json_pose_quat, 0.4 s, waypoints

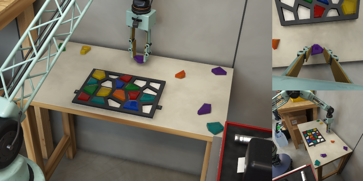R 1010 -169 906, 0 0 -100, 22 97 0, 56. Camera -609 -572 1935, 77 20 -60, 27 -96 2
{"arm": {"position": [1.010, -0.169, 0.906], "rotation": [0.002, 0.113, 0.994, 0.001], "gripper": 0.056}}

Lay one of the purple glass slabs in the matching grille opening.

{"arm": {"position": [0.952, -0.142, 0.935], "rotation": [-0.002, 0.291, 0.957, 0.000], "gripper": 0.042}}
